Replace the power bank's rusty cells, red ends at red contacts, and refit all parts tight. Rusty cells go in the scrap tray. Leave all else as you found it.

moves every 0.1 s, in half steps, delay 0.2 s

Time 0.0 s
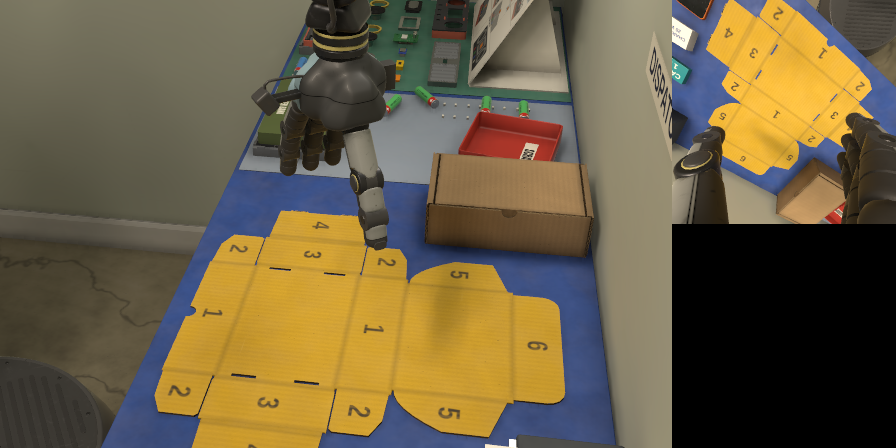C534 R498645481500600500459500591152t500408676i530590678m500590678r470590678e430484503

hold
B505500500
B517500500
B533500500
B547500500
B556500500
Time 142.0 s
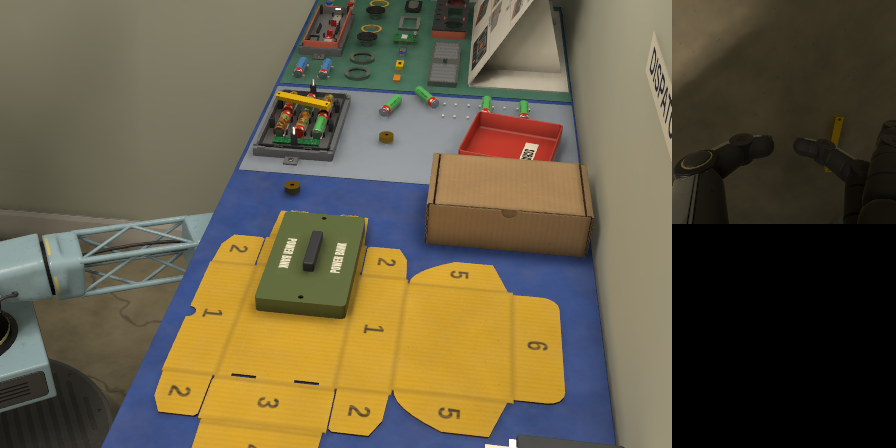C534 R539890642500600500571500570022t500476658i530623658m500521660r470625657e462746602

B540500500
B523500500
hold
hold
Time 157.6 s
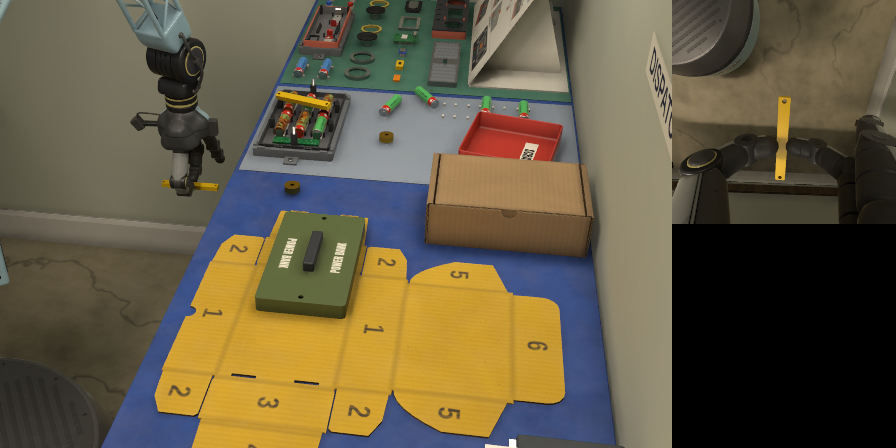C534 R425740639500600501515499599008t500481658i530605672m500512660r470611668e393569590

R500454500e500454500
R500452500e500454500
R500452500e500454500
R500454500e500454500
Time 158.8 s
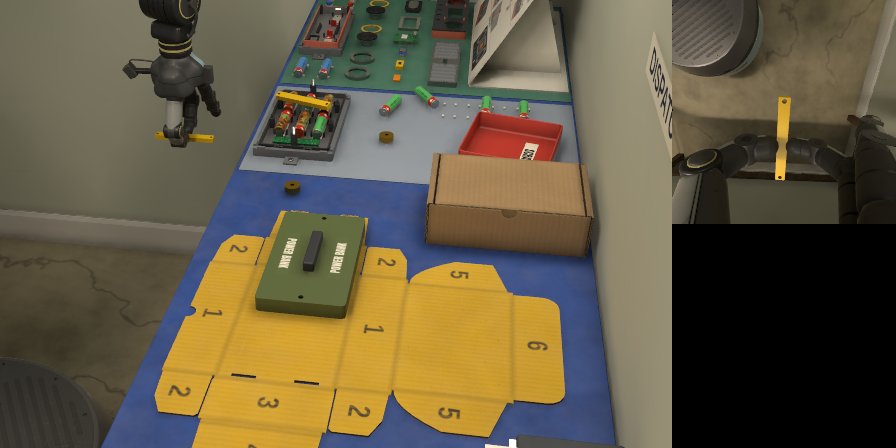C534 R425713639500600501515499599008t500481658i530605672m500512660r470611668e393542590

R500480500e502478502
R500486500e500488500
Re500494498
hold
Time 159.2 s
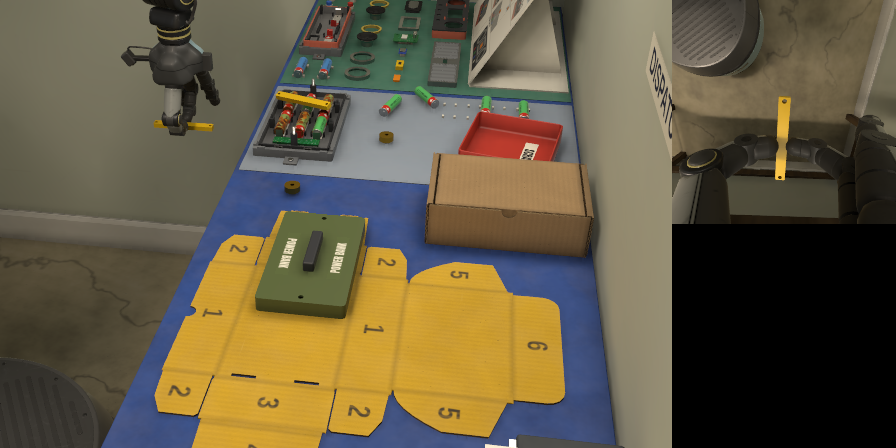C534 R425708639500600500515500599008t500481658i530605672m500512660r470611668e394537591

hold
hold
hold
R500492500e500492500
R500478500e500480500
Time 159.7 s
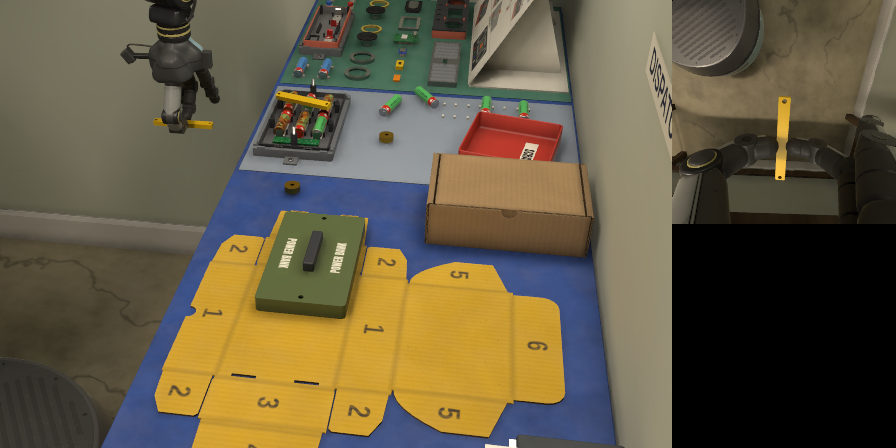C534 R425708639500600500515500599008t500481658i530605672m500512660r470611668e394537591

R500462500e500464500
R500450500e498454498
R500442500e494448494
R500446500e496450496
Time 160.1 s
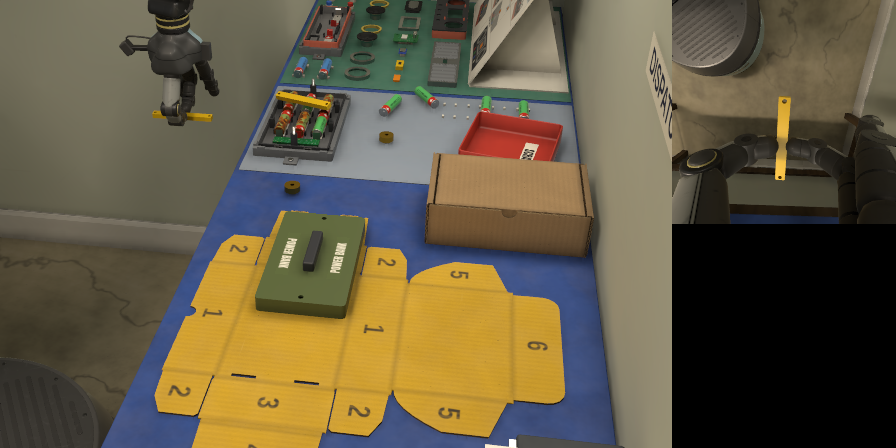C534 R425701639500600501515499599008t500481658i530605672m500512660r470611668e394531590

R500450500e498452498
R500454500e500454500
R500454500e500456500
R500456498e502456500
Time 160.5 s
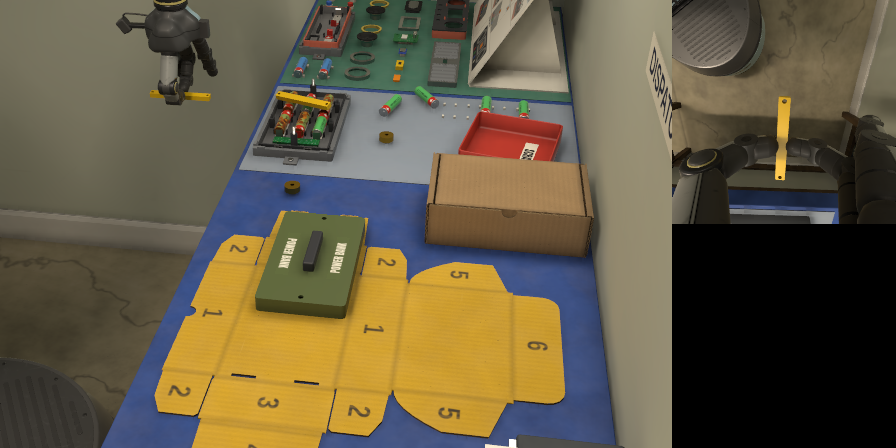C534 R425691639500600501515499599008t500481658i530605672m500512660r470611668e393521590

R500456500e502456502
R500454500e502454502
R500452500e500452500
R500456498e502456502
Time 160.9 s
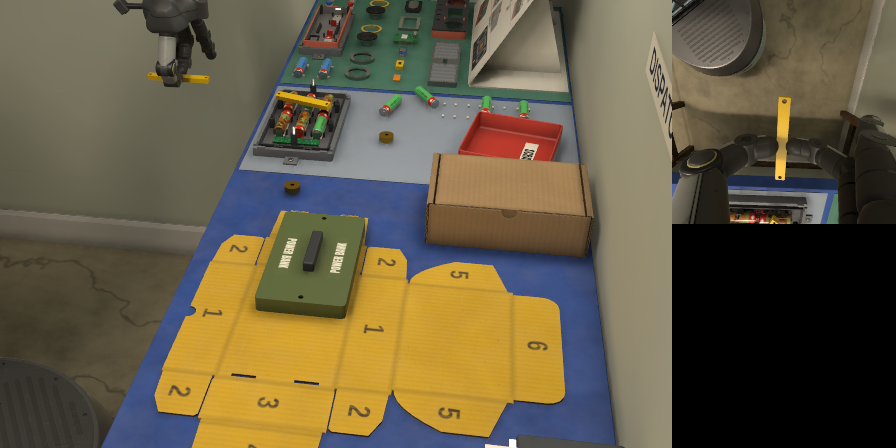C534 R425682639500600501515499599008t500481658i530605672m500512660r470611668e393512590

R500468498e506462508
R500482500e506478508
Re502494504
hold
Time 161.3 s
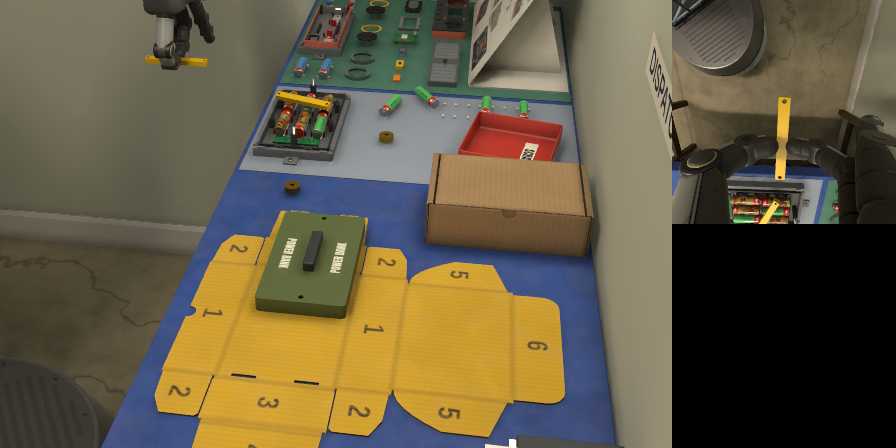C534 R425675639500600500515500599008t500481658i530605672m500512660r470611668e394504591

hold
hold
hold
B502500500
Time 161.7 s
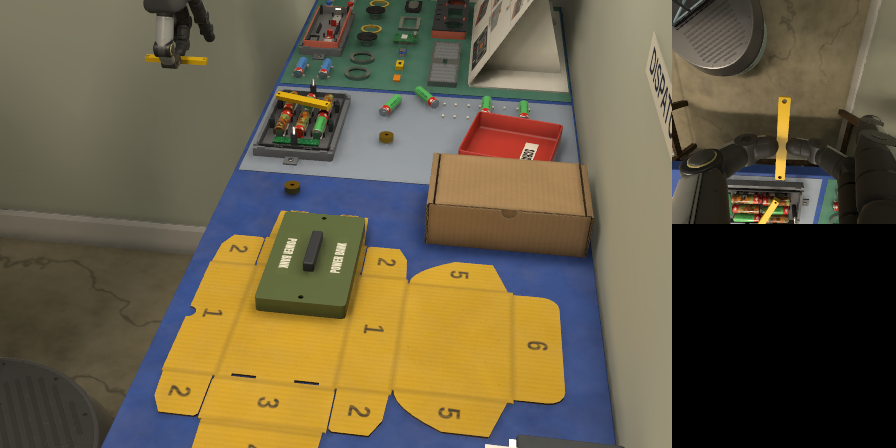C534 R425675639500600500515500599008t500481658i530605672m500512660r470611668e394505591

B511500500
B525500500
B541500500
B553500500
B560500500
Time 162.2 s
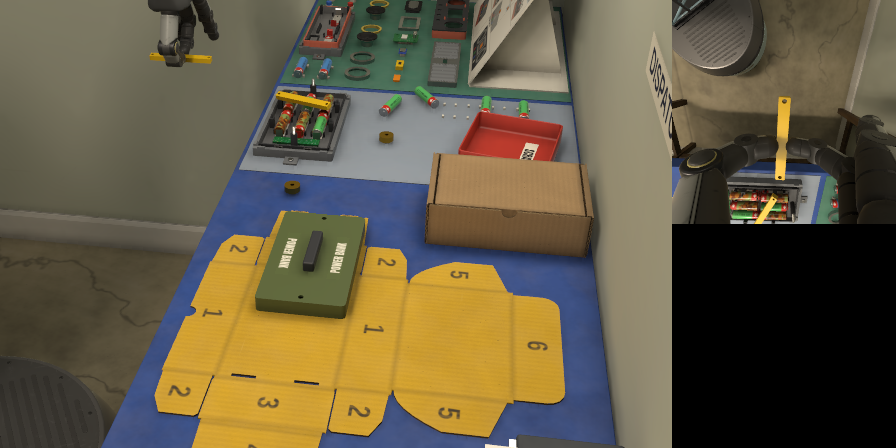C534 R430675642500600501515499599008t500481658i530605672m500512660r470611668e402504594

B560500500
B555500500
B545500500
B530500500
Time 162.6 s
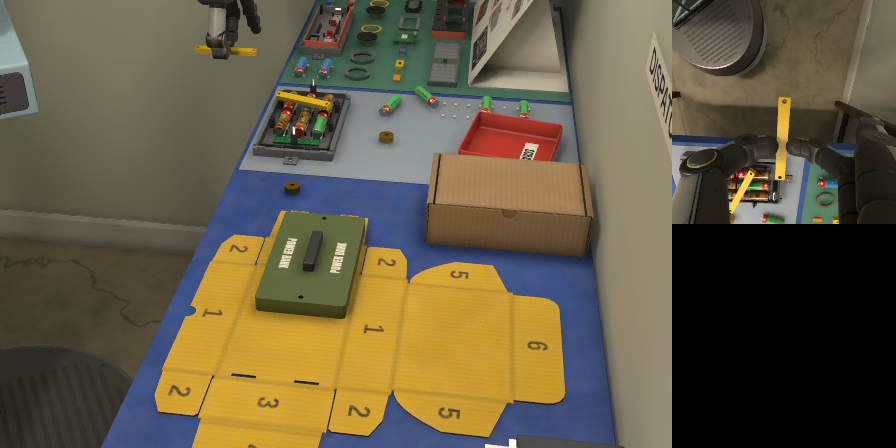C534 R452675652500600500515500599008t500481658i530605672m500512660r470611668e423505604

hold
hold
hold
hold
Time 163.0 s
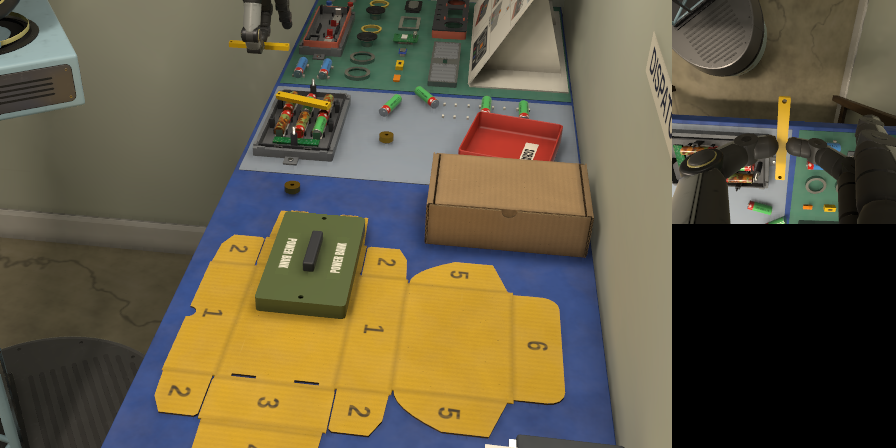C534 R461675656500600500515500599008t500481658i530605672m500512660r470611668e430505607

hold
hold
hold
hold
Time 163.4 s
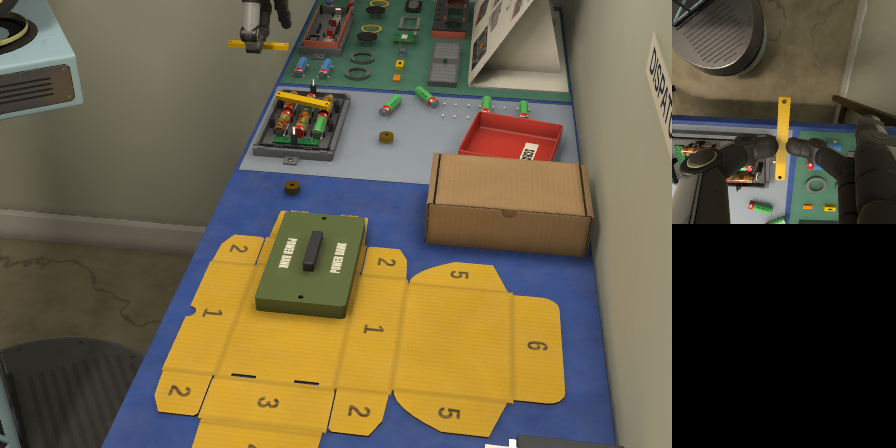C534 R461675656500600500515500599008t500481658i530605672m500512660r470611668e430504607

R502488492
R503478478
R508480454
R513492427
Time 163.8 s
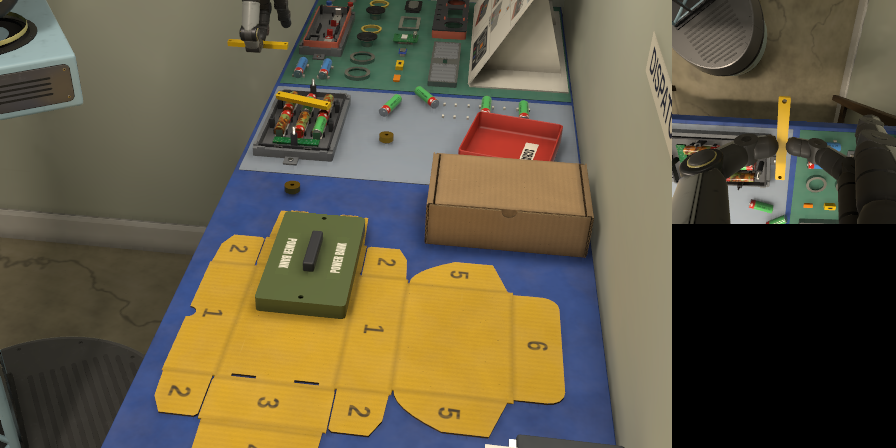C534 R461673654500600501515499599008t500481658i530605672m500512660r470611668e429503605

R518500405
R521500389
R523500381
R523500379
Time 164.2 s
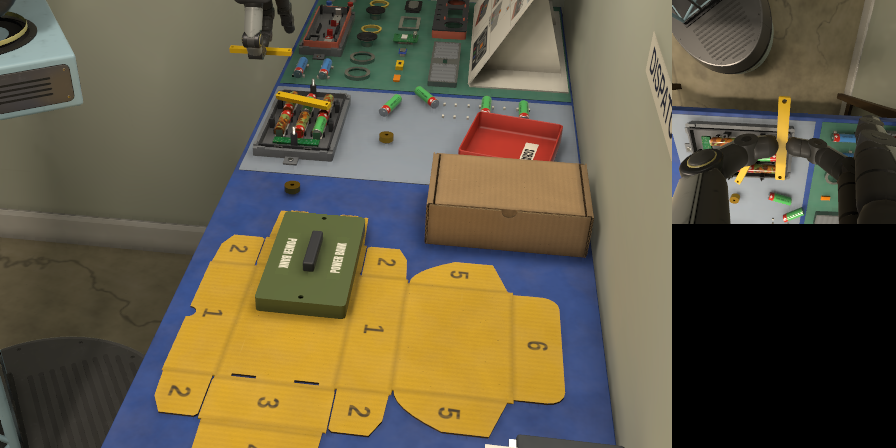C534 R464672637500600501515499599008t500481658i530605672m500512660r470611668e429500595

R521500379
R523500379498500500500
R523500377
R523500377
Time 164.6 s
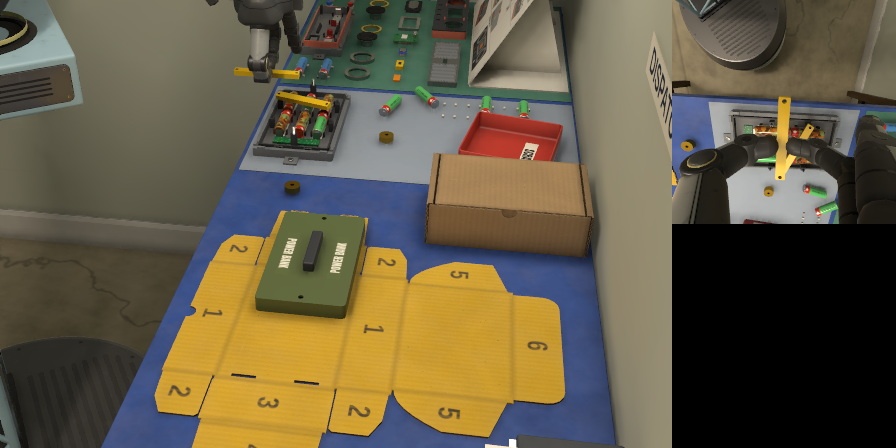C534 R469672613500600501515499599008t500481658i530605672m500512660r470611668e431497580

R523500379
R523500379
R523500379
R522500377
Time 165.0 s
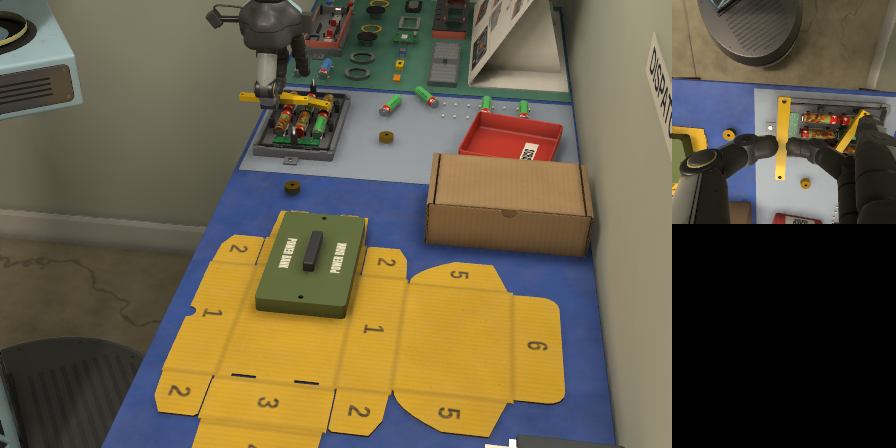C534 R473672588500600501514499599008t500481658i530605672m500512660r470611668e431497566

R523500379
R523500379
R523500379
R521500379
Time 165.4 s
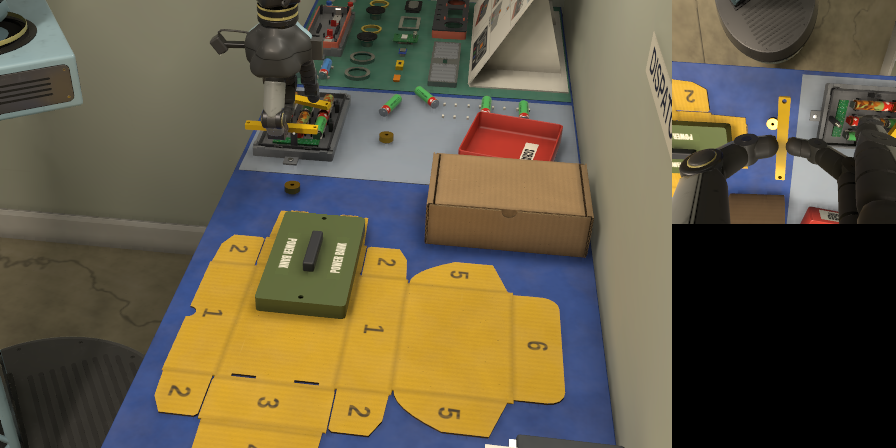C534 R477672564500600501514499599008t500481658i530605672m500512660r470611668e431497550

R523500379
R523500379
R523498379
R521500379
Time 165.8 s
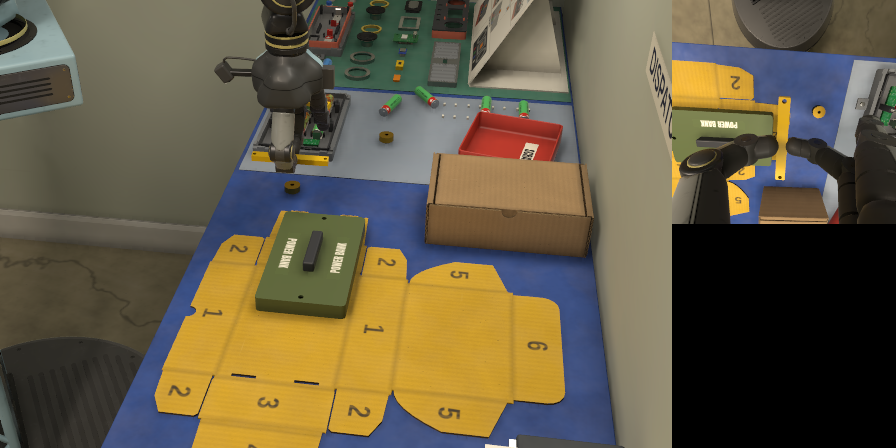C534 R482672540500600501515499599008t500481658i530605672m500512660r470611668e429499535

R521500383
R521502389
R518512409498502500500
R513524431
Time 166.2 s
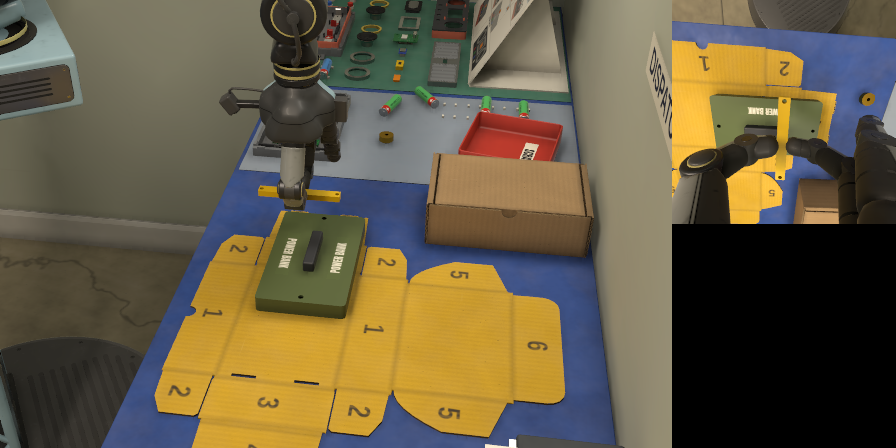C534 R486672516500600501514499599008t500481658i530605672m500512660r470611668e427503521

R506534462
R503534482
R502522496
hold
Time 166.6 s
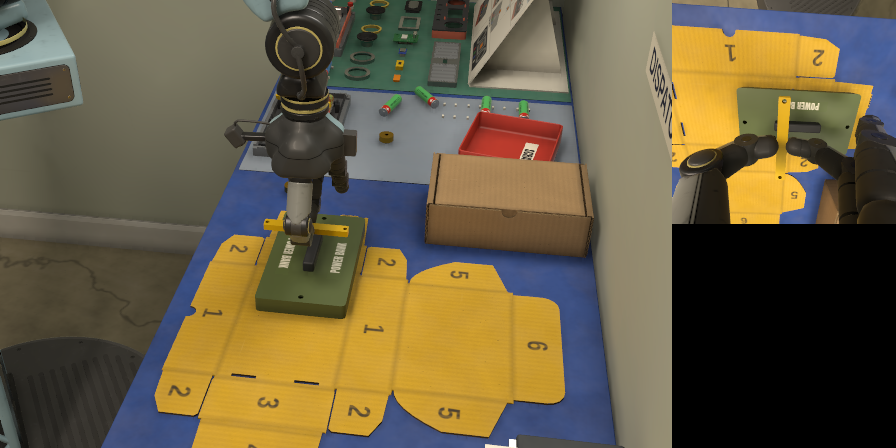C534 R488678507500600501515499599008t500481658i530605672m500512660r470611668e431508515

R498500502
R498500502
hold
hold
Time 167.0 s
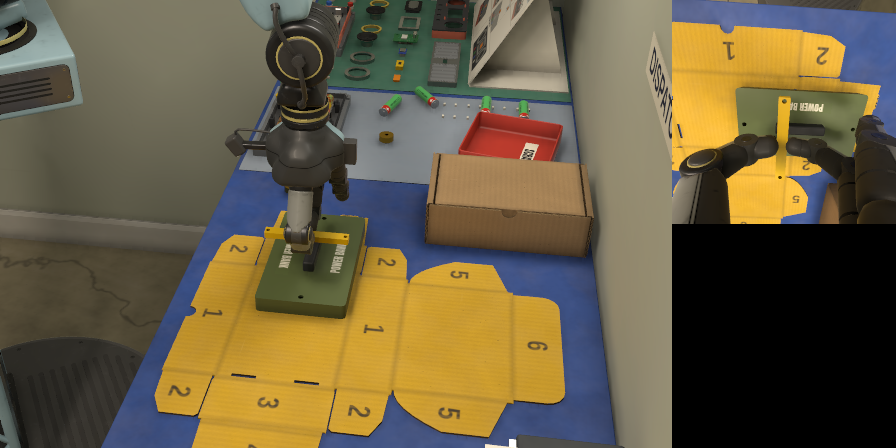C534 R488679507500600500515500599008t500481658i530605672m500512660r470611668e432509515

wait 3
R502514502
R504528504
R504534506
R502530504
R500524502
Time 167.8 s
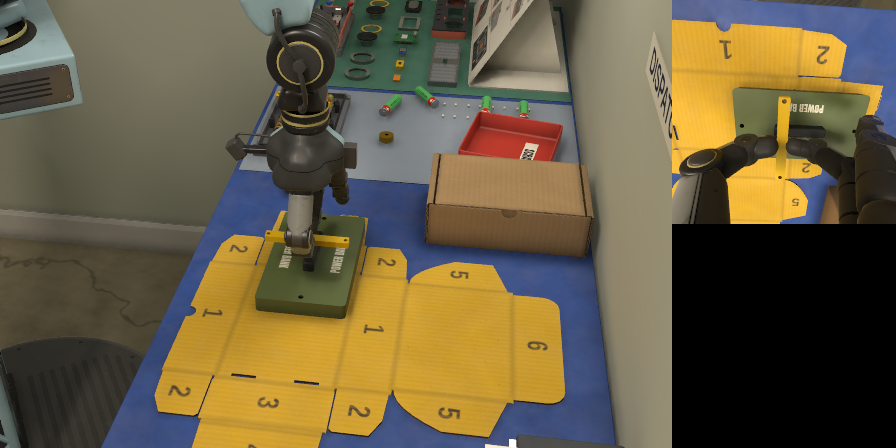C534 R488683507500600501515499599008t500481658i530605672m500512660r470611668e435511514

R500518502
R500508500
hold
hold
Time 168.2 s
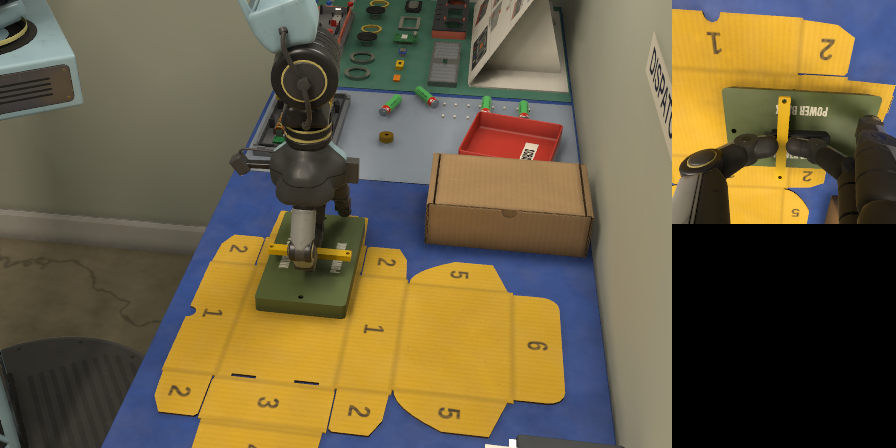C534 R488687508500600500515500599008t500481658i530605672m500512660r470611668e438514514

hold
Ri500505497m500497499
Rt500501500i500502499m500499500
Rt500499500i500501500m500501500
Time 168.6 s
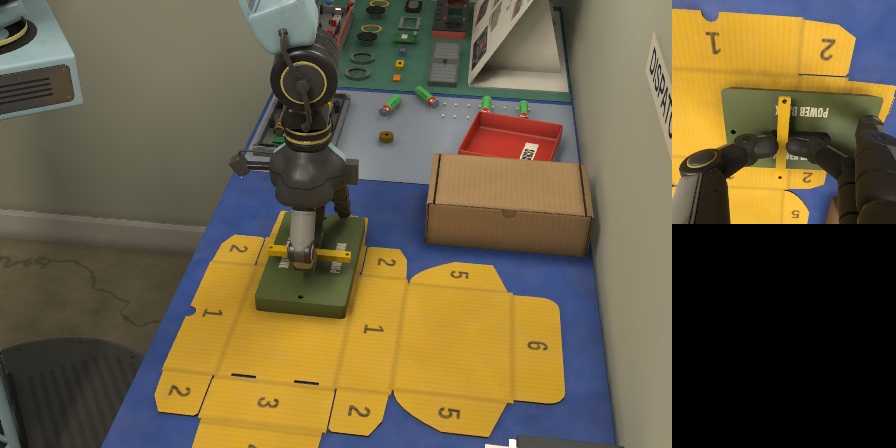C534 R488687508500600500515500599008t500481658i530605672m500512660r470611668e438514514

hold
R500500500t500499500
Rt500498500i500498502m500501500
Rt500496500i500500501m500504500r500502499
